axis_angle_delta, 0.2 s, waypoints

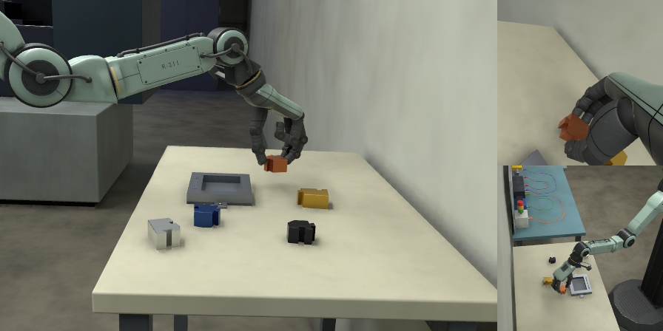R 831 116 931, 2 0 -100, 99 12 2, 38, tips 19 27 149, 31 84 150, 9 83 150, -13 50 70. Camera 444 -908 1195, 29 92 -26, 96 -29 5

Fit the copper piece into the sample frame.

position: -1.8 0.0 1.2; rotation: 0.04 0.00 1.00 14.8; gripper: 2.3; thumb: 0.3 2.6 -0.7; index: -0.3 -1.4 -0.3; middle: -0.1 -1.1 -0.4; ring: 0.0 0.0 -0.1
